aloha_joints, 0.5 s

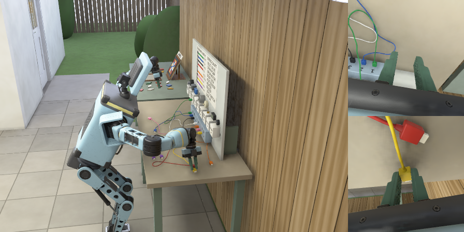R joints 128 61 -105 106 -109 95 -57, 516 -417 34, 10 -40 -91, 98 22 1, 19. L joints 154 83 -88 108 -80 113 -153, 404 479 255, 20 0 -98, 0 100 0, 30. Torso joints 374. Base. Camera 134 -2139 1160, 14 90 -41, 99 -15 0
[2.681, 1.451, -1.534, 1.879, -1.391, 1.964, -2.675, 0.27, 2.235, 1.057, -1.827, 1.851, -1.894, 1.651, -0.998, 0.17, 0.374, 0.000, 0.000, 0.000]

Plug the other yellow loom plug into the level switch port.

[2.678, 1.453, -1.536, 1.881, -1.391, 1.961, -2.676, 0.27, 2.340, 0.928, -1.771, 1.926, -1.823, 1.715, -1.105, 0.00, 0.376, 0.000, 0.000, 0.000]
